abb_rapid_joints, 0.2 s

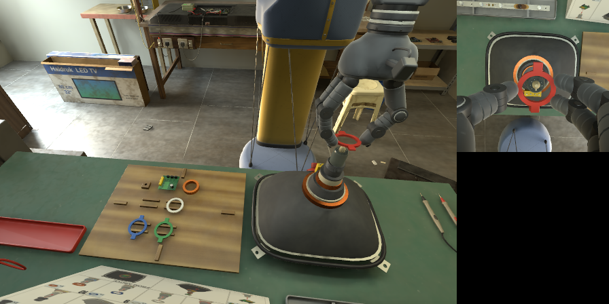R joints 115 19 -113 97 -71 10 -103, 839 -22 329, 20 -2 -98, -2 -100 1, 43, tips 0 -30 176, 15 36 178, -15 35 178. Torso joints 717. Base. Camera 1207 -215 625, -71 -9 -70, -11 99 -1
MoveAbsJ [115.0,19.3,-112.6,96.6,-71.5,9.8,-102.6], vmax, fine, tool0;
g_MoveTo 43.3;
Set_thumb [0.0,-30.5,175.9];
Set_index [15.2,36.0,177.7];
Set_middle [-15.2,34.6,177.7];
Set_torso [716.8];
Set_base [0.0,0.0,0.0];

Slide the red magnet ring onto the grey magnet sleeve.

MoveAbsJ [114.9,19.5,-112.7,96.8,-71.1,9.6,-102.6], vmax, fine, tool0;
g_MoveTo 28.8;
Set_thumb [0.0,-25.9,174.4];
Set_index [15.2,33.0,177.7];
Set_middle [-15.2,31.6,177.0];
Set_base [0.0,0.1,0.0];
